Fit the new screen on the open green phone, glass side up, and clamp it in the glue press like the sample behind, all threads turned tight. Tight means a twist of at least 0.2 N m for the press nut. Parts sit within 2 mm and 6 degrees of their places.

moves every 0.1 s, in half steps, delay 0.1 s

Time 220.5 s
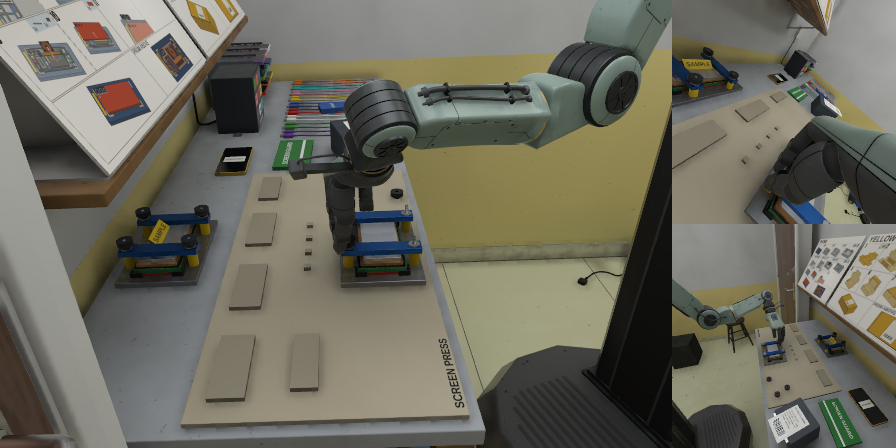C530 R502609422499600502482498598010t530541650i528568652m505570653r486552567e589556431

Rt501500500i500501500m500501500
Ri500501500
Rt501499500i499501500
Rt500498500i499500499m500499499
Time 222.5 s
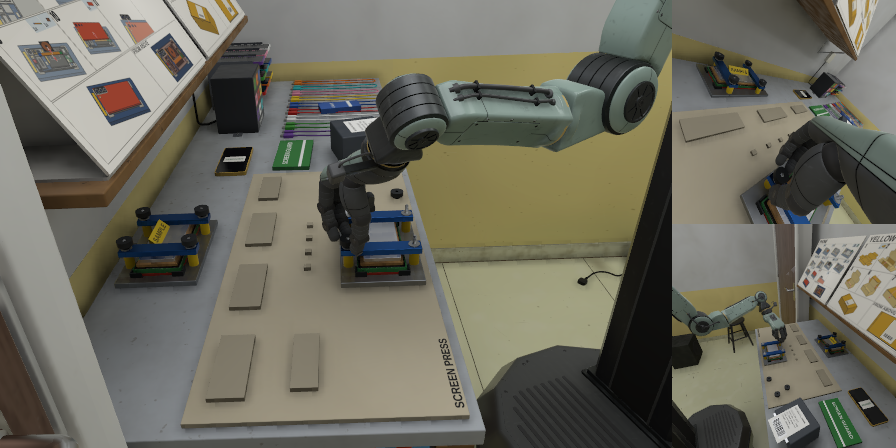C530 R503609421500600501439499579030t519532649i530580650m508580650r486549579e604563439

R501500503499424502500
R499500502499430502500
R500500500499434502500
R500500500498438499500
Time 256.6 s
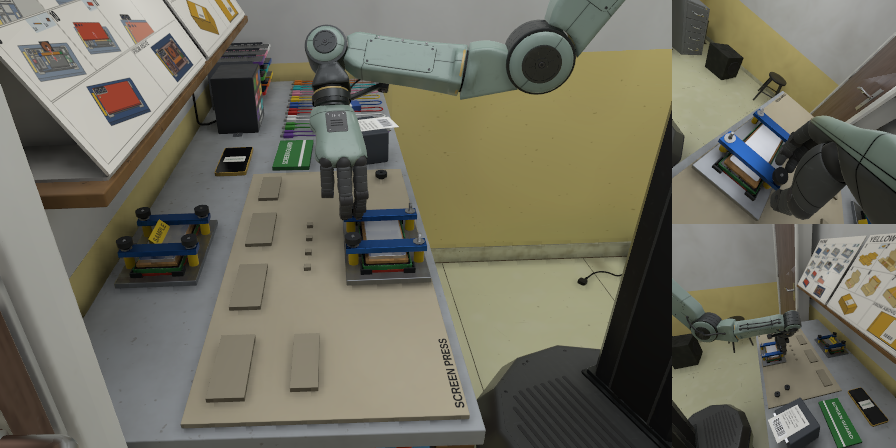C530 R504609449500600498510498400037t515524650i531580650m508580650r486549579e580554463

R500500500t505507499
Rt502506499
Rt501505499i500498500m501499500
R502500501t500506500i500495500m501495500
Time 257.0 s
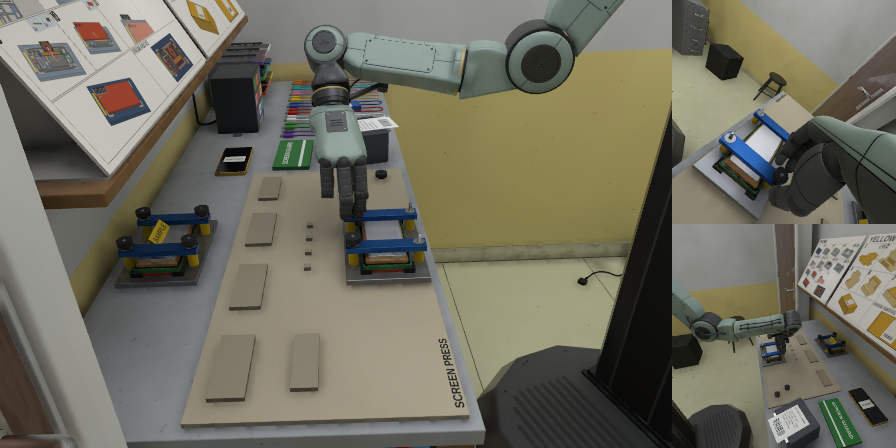C530 R504609449500600498510498400030t519531649i531580650m508580650r486549579e580554463

R502500501500502500500
R502500501500508500500t500504500i500495500m500495500
R502500501500518500500t500505500i500495500m500495500
R502500501500546500500i500495500m499500500
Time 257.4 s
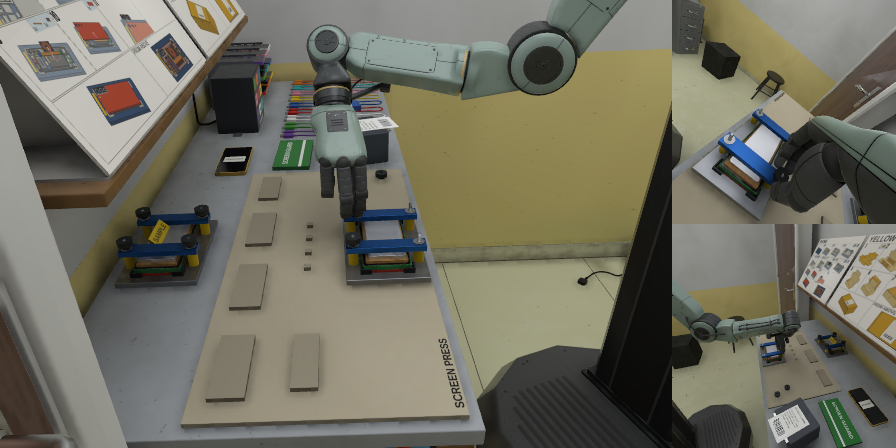C530 R504609449500600498505498400020t519536649i531575650m509576650r486549579e581554463

R502500501500574500500t501505499i499498499m499498499
R502500501500584500500t503515495i498494497m499493496r500500497
R500502500500586500500t505524492i498489496m500488495
R498500499501582503500t505525491i498488496m500486494r500500496
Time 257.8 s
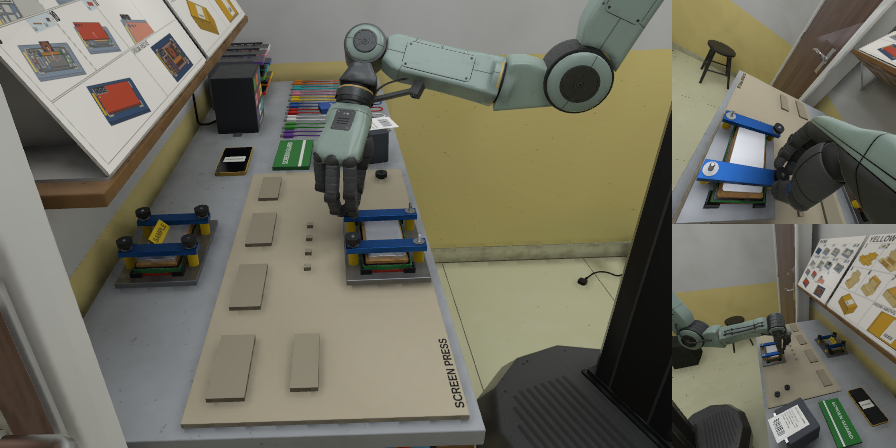C530 R505609449500600498445499416016t518539648i531572649m508576650r486549577e600563460

R500500500501576503500t505520493i498491497m499488495r500500497
R500500500499570502500i498492497m499488495r500500497
R498498499500566500500r500500497
R497498501502562501500r500501497
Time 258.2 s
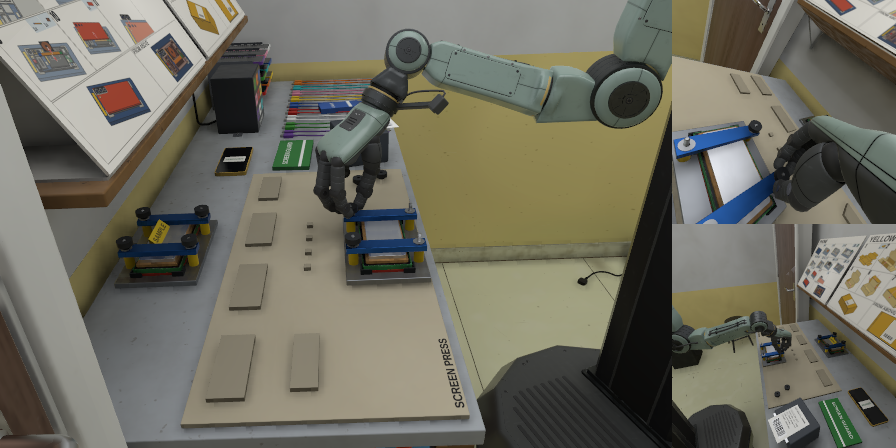C530 R505610448499600499409499458014t516540648i531572649m508575650r487549574e615567455

R497498501501558503500t508522492i498490496m499487494r500501497
R499498502499558502500t508523492r500501497
R499498502500558500500t509523492r500501497
R497498501501558498500i497490497r500501497
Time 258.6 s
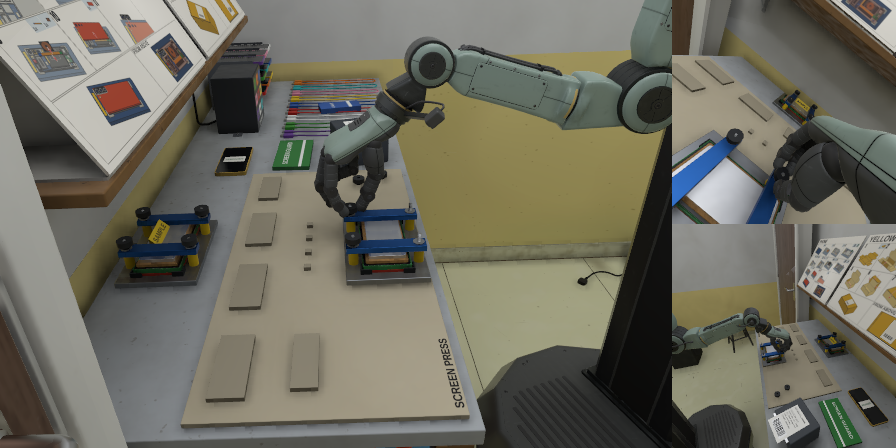C530 R505610448498600499400498495013t516541648i532571649m507574649r486550570e620568454

R497498501500558500500
R499498504502558501500
R499500504503560499500
R499500504501564498500
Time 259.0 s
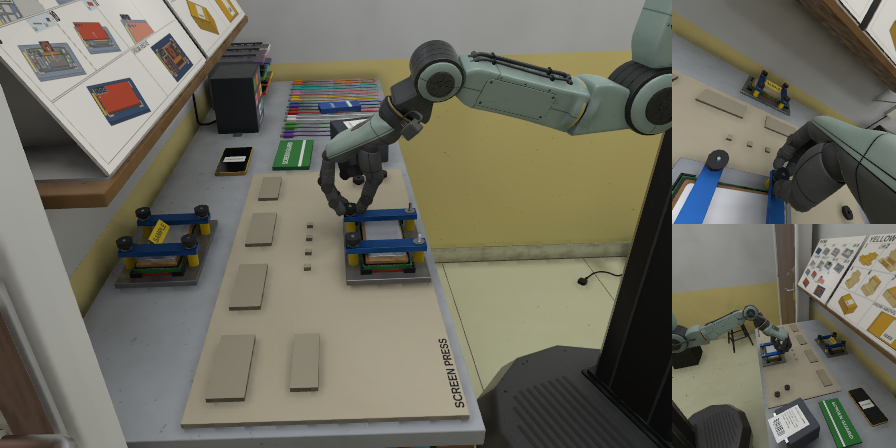C530 R505609448498600500408498538013t515540648i532571649m507574649r486551568e620568452

R501500504501568498500t512523491r500501499
R501500504501572498500
R501500504501578496500
R503500505501582496500t514524492
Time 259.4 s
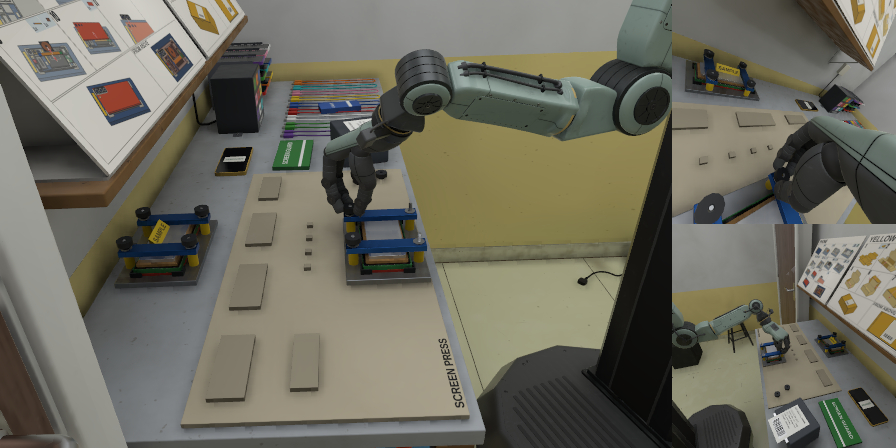C530 R504609447498600501445498583013t514540647i531570649m507575649r486552567e608565446

R503500505501586496500
R505500506501572496500
R508500507499538496500t509525491i497492497m500482493
R511498504499512496500t504523492i498494498
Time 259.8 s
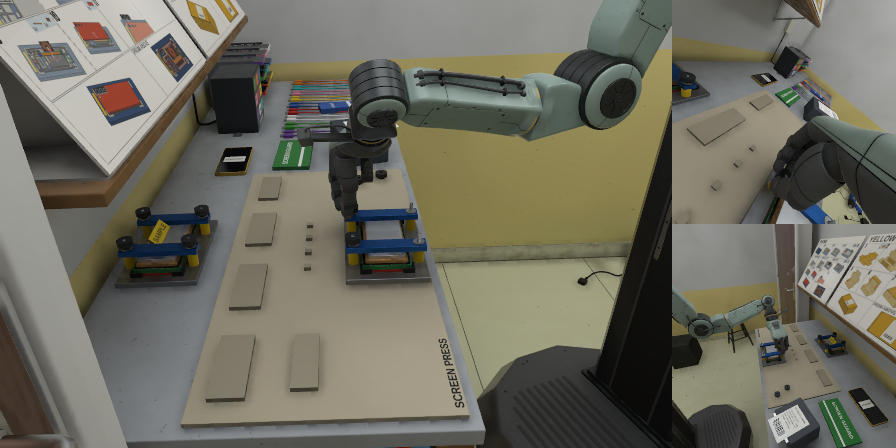C530 R503609448498600502489498599004t528547646i530565648m507576649r486552567e595561442

R512498502t496515494i499495498m500481492
hold
Rt494516494
R507500498
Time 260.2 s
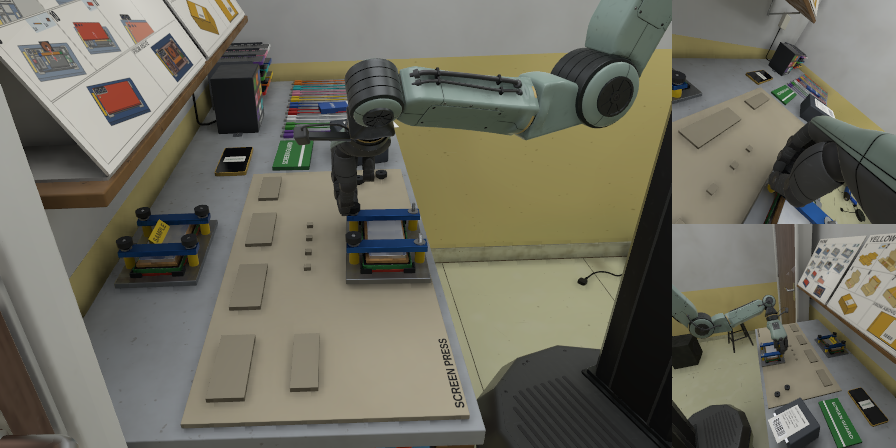C530 R504609449499600502489498599004t528546647i530565648m509575650r486552567e594561442

Rt493517493m498481492
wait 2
Rt495512496i500498500m499486495
R507500498499498497500t499504499i500499500m500496499
R505500497499494497500t501500500i500501500m501500500
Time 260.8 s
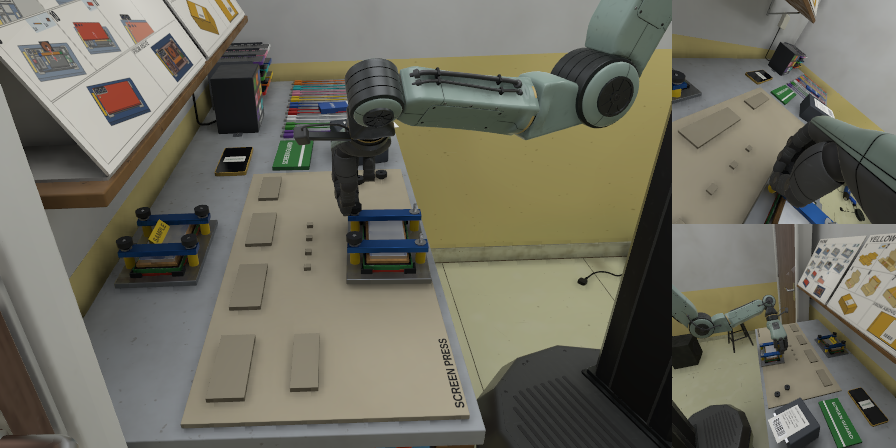C530 R504609449499600502489498599004t526546647i529564648m508575650r486552567e594560442

R505502497499484497500t501500500m501501500
R504502499499456497500t500499500i500502500m500501499
R504502499499430497500
R504500499500422500500t499496500i500504500m500503499
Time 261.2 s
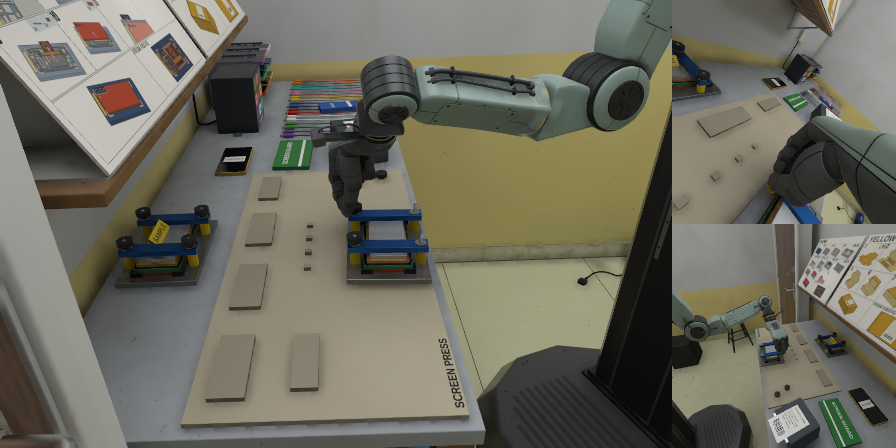C530 R504609448499600501466498594007t528545647i530566647m508577650r486552567e599563443

R506500502500422500500t495489500i500509501m500506500r500498504
R504502501500424500500t492486501i501511502m500505500r500498506
R504502501500430500500t489486501i501509502m500502500r500499506
R504502501500434500500t490490501i501506501m500499500r500499507
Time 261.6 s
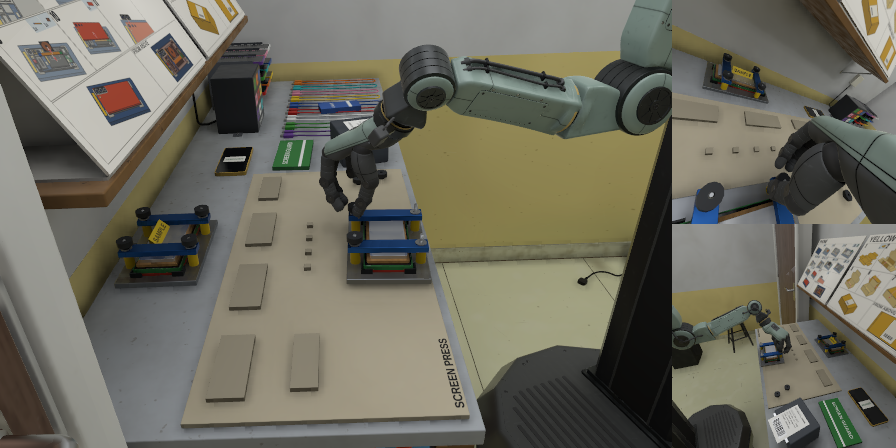C530 R505609448499600501416498554029t522532648i530577649m508582650r486550572e617567450

R501502503497438501500t493494500m500498500r500499506
R501502503497442501500t500502500r500499505
R502502501500444500500t503505500r500499503
R500502500500444500500
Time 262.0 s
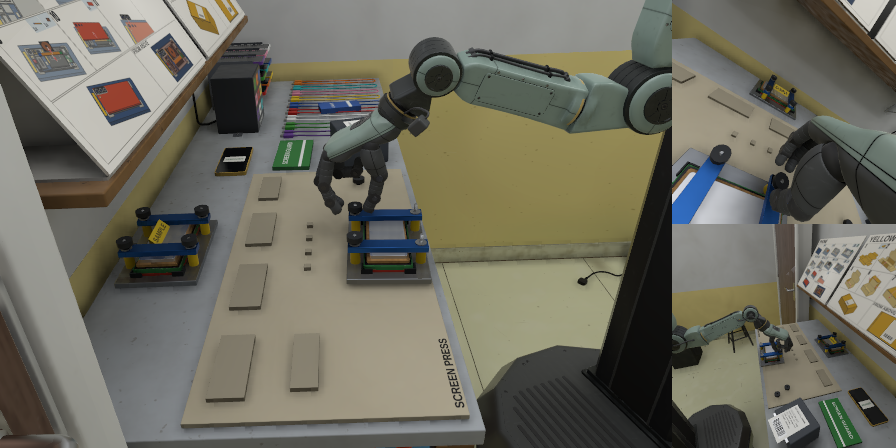C530 R505609448498600501401498511032t518529648i531580649m508580650r487549579e621568453

R499500502498446499500r500500501
R499500502498446499500t501503500
R499500502500448500500t500504500
R497500501500466500500t500504500
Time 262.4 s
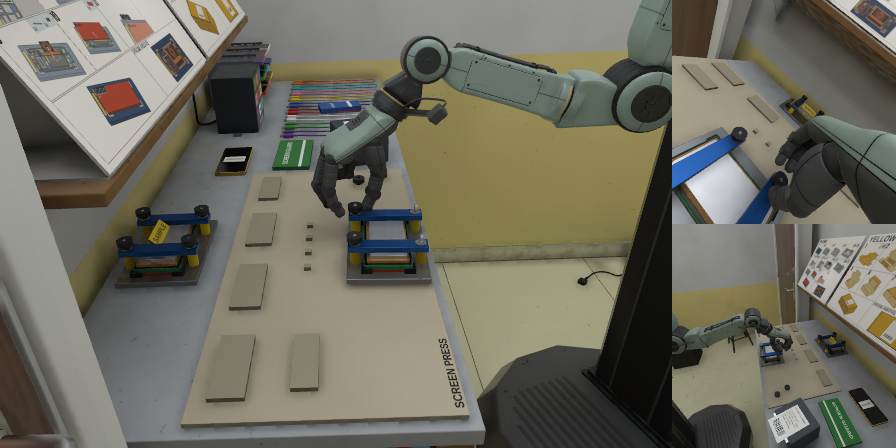C530 R505609448499600500403499474031t520530649i531580650m508580650r487548580e619568454

Rt499504500
Rt498505499
hold
R499500502t498504499m500499500
R505500504t498503499i500497500m500495500
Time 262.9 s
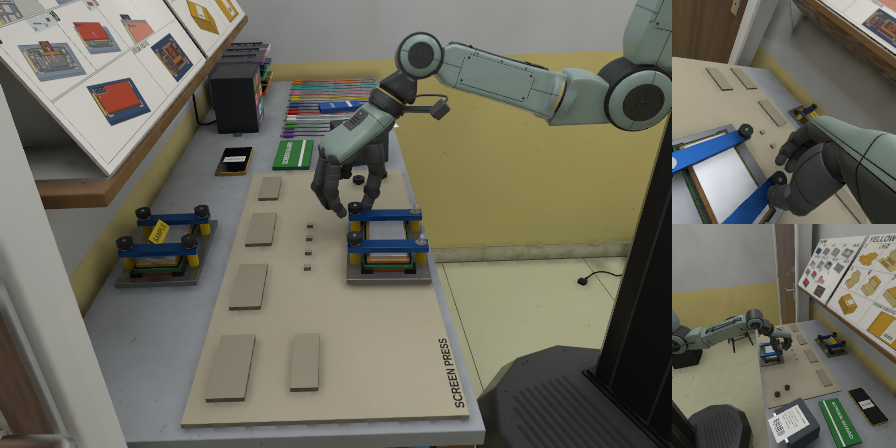C530 R505609448498600500407498464031t521530649i531580649m508580650r487548580e617567455

R513502504
R511502504t499501500i500496500m500495500
Ri500496500m500495500
Rm500499500
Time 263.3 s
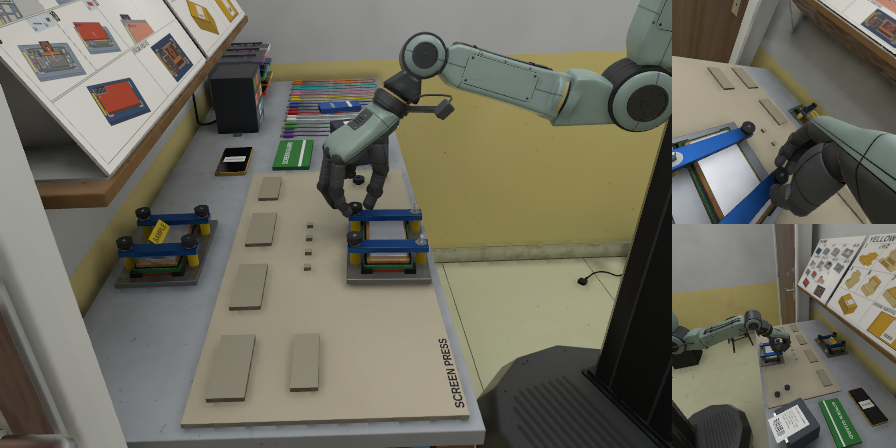C530 R507609449498600500406498465025t519533648i531577650m508576650r487548580e619568455

Ri500496500m500500499
R500502500500502500500t500505499i500499500m500497499
Rt501517496i499494498m499491497r500500497
R502500501500506500500t503529490i498488495m499485494r500500496
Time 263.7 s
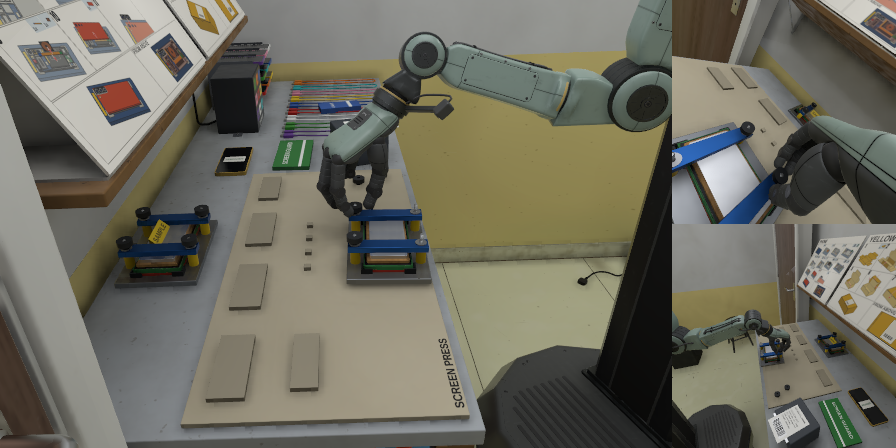C530 R507609449498600499406498466021t520534648i531574650m508575650r487548580e619568455

R502500501500512500500t504534486i497484493m499482491
R500500500500524500500t503529489i497486495m499484493r500500497
R500498500500536500500t502522493i498489497m500487495r500500497
R500498500500546500500r500500497
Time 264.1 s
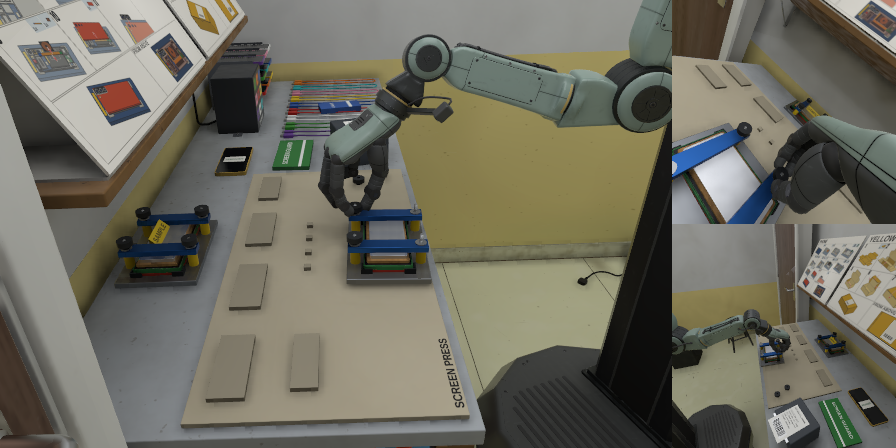C530 R507610449499600500402498479014t519539647i531572649m507572649r487549575e621568454

R500500500500550500500r500501497
R500500500500552500500t506522493r500501497
R501500503500554500500t509525491i497489496m498484493r500501497
R501500503500554500500t511529489i497489496m498482492r500501497
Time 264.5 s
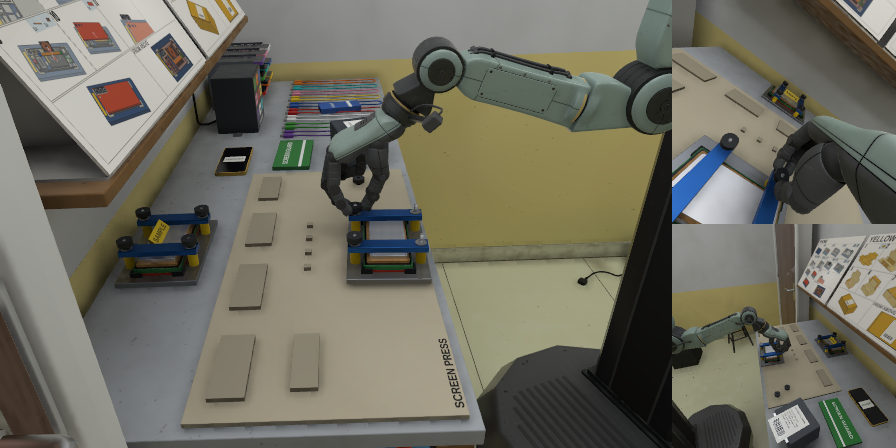C530 R507610449498600500402498517013t513539647i531570649m509573650r486549571e623568452

R501500503501552498500t514532487i497487495m498480490r500501497
R503500505501534498500t516532487r500501498
Rt518532487r500502498
Rt520532487r500501499
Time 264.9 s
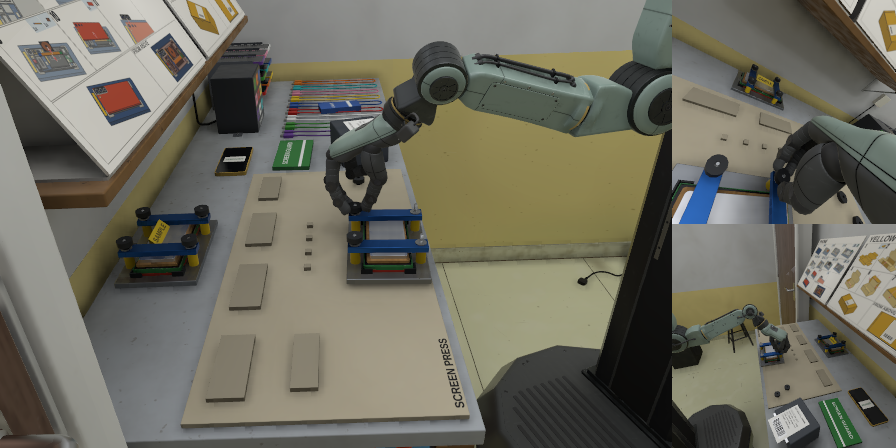C530 R506610448498600500411498545012t509540646i532568649m507574650r486551568e621568451

hold
R503498505501504498500t516524492i497491496m500484492
Rt506508498i499497499m500494498
Rt500499500i500501500m499500500
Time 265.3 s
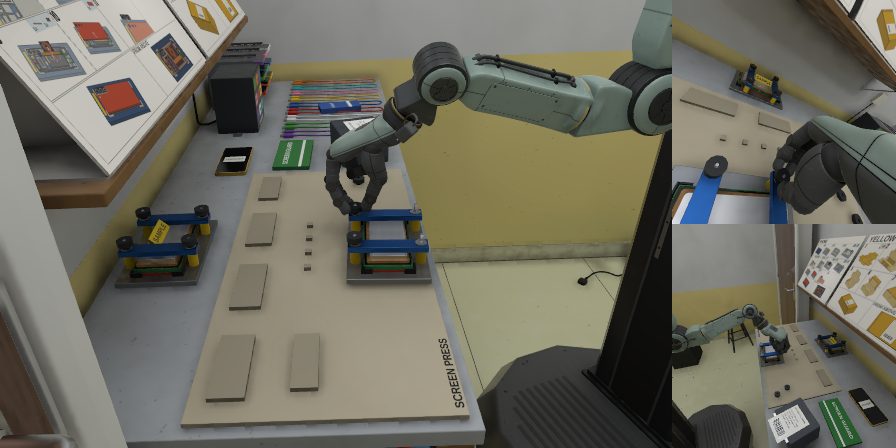C530 R506610448498600500411498545012t509540646i532568649m507574650r486552567e621568451

Rm499500500
R503500505m500501500
Rt500499500i499499500
Rt500497500i499501499m500504500
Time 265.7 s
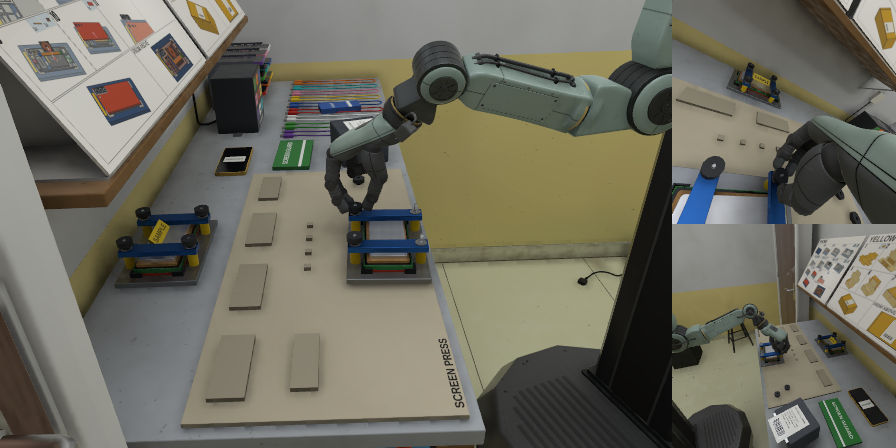C530 R507609449498600500411498546016t509538647i532572649m507575651r486552567e620568451

Rt503493501i500507500m500506500r500499504
Rt507490501i500513499m501509499r500499506
R502500501t508492501i499514500r500499507
Rt506495501i499507501r500499507
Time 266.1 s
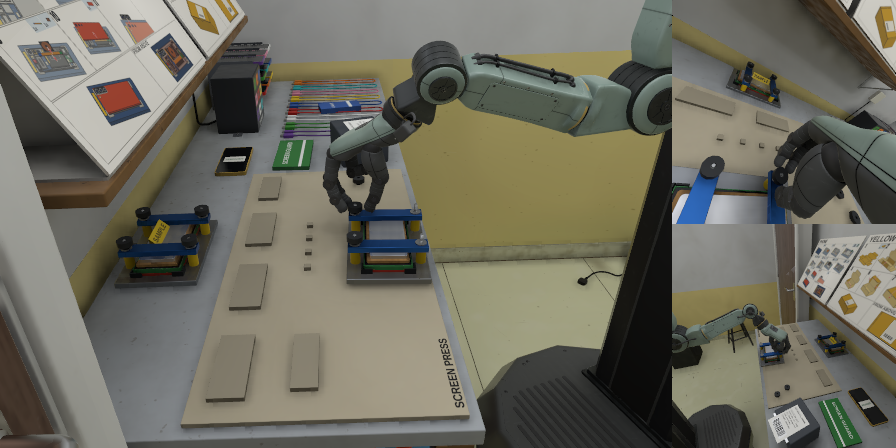C530 R507609449499600500411499546032t514530648i532581649m507583650r487551572e620568451

Rt504498501r500499506
Rr500498505
Ri500499500
hold
